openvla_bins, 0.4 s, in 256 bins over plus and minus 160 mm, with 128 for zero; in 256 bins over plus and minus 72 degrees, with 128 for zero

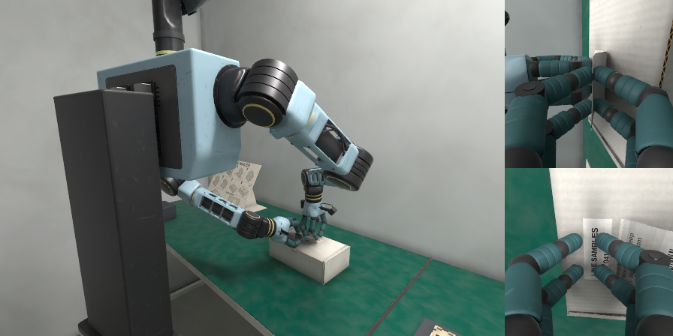R 232 247 959, 8 97 24, -74 22 -64, 11, tips 19 -14 131, 19 14 131, -19 13 131, -19 -14 131. L 172 229 899, 83 25 51, -26 97 -6, 0, tips 19 11 129, 19 -2 126, -19 -1 126, -19 12 129. Base. Camera 1337, -2 -98 -19

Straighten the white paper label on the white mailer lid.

128 128 128 128 128 128 42 128 128 128 128 128 128 128 129 128 128 128 128 124 126 124 128 128 128 0 128 137 133 128 115 136 128 115 137 128 141 136 128 128 128
